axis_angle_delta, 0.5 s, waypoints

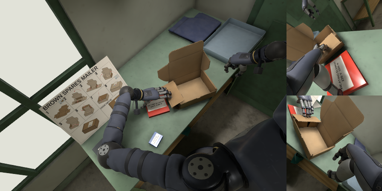R 400 -225 966, 1 0 -100, 89 45 1, 21, tips 15 22 124, 15 71 126, 6 43 75, -10 40 66, -21 39 60. L 502 168 842, 2 -17 -99, 19 97 -16, 96, tips 16 36 106, 21 -135 103, 5 -139 101, -13 -132 103, -31 -125 83. Camera 70 321 1712, 51 -11 -86, -43 -89 -14

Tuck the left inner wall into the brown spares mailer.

right position: 0.0 0.0 -0.1; rotation: 0.26 0.94 -0.23 0.6; gripper: 2.0; thumb: 0.0 0.0 0.0; index: 0.0 0.0 0.0; middle: 0.0 0.0 0.1; ring: 0.0 0.0 0.0; little: 0.0 -0.1 0.0
left position: -0.3 0.1 -2.9; rotation: 0.99 0.10 0.09 9.7; thumb: 0.0 -0.2 0.1; index: -0.1 1.8 1.1; middle: -0.4 2.7 1.8; ring: 0.0 0.8 0.6; little: 0.0 0.0 0.1
